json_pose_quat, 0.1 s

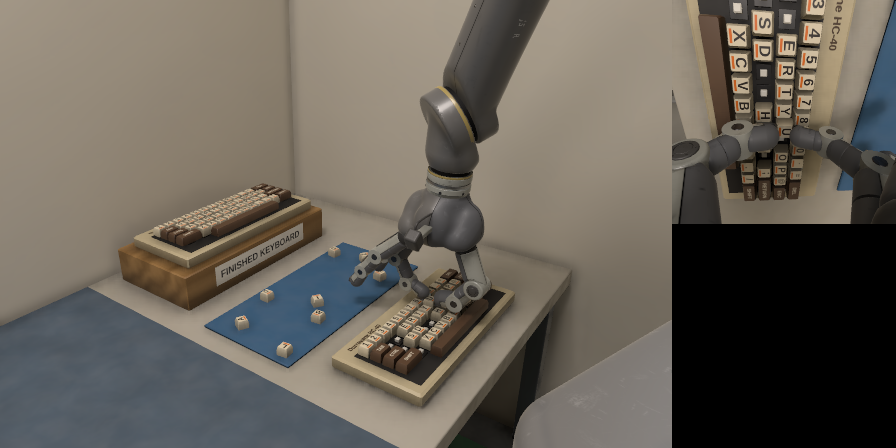R 521 -127 43, 7 2 -100, 94 33 7, 9, tips 0 -17 158, 30 112 166, 0 16 161, -30 112 166. Camera -16 405 497, 76 -51 -41, -56 -83 0
{"arm": {"position": [0.521, -0.127, 0.043], "rotation": [0.022, 0.579, 0.814, 0.028], "gripper": 0.009, "thumb": [0.000, -0.017, 0.158], "index": [0.030, 0.112, 0.166], "middle": [0.000, 0.016, 0.161], "ring": [-0.030, 0.112, 0.166]}}

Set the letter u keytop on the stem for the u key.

{"arm": {"position": [0.521, -0.127, 0.042], "rotation": [0.022, 0.579, 0.815, 0.028], "gripper": 0.008, "thumb": [0.000, -0.017, 0.159], "index": [0.030, 0.113, 0.166]}}
